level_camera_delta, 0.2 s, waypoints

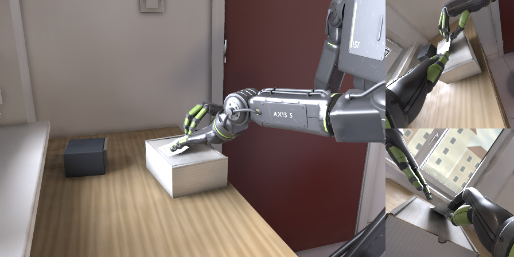R -3 335 979, -69 64 -34, -59 -77 -25, 0, tips 15 43 123, 20 53 125, 4 55 125, -12 51 120, -28 51 109. L 37 370 824, -6 99 9, 61 11 -78, 30, tips 56 -104 74, 26 -144 97, 5 -153 102, -18 -145 98, -39 -123 85. Base. Camera 458, 0 31 95, 100 1 0

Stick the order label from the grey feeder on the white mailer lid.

R501506501t501508497i500493497m501498499r500500500l500500500 L484506520499510501499t500500500i500500500l500500501 B500500500
